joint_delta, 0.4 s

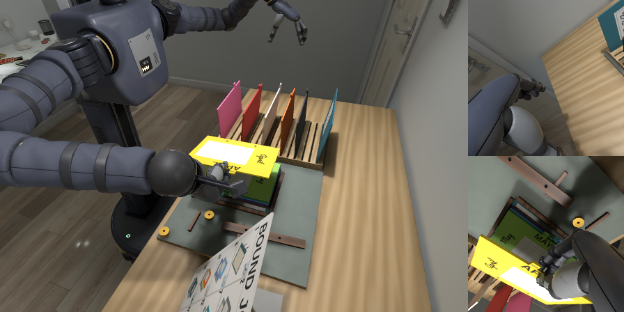R joints 98 79 -105 96 132 -71 100, 475 -305 154, 4 98 -19, -1 -19 -98, 0, tips 14 41 124, 23 53 126, 5 54 125, -9 40 59, -19 35 60. L joints 60 61 -30 115 65 -98 37, 514 325 249, 0 0 -100, -100 0 0, 96, tips 15 12 123, 21 -106 124, 4 -106 125, -12 -107 122, -28 -104 102. Torso joints 629. Base. Camera 634 -723 578, -23 72 -65, 96 29 -2

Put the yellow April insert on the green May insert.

R472499496486533519458500t505534482i496481491m500485492r500500499l501500500
